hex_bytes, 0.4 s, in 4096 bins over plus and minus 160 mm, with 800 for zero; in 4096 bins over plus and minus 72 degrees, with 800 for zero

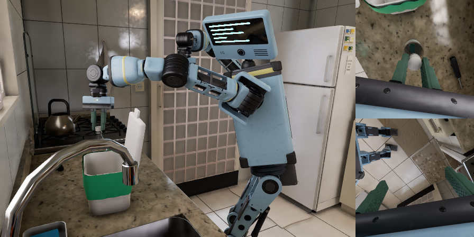R 34 108 1313, 0 100 0, -100 0 -4, 110. L -310 265 965, -1 98 -18, -100 0 5, 24. Camera 1388, 0 23 97, 100 -2 0

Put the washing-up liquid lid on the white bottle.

8008008008008008000008017FB801802803800A46
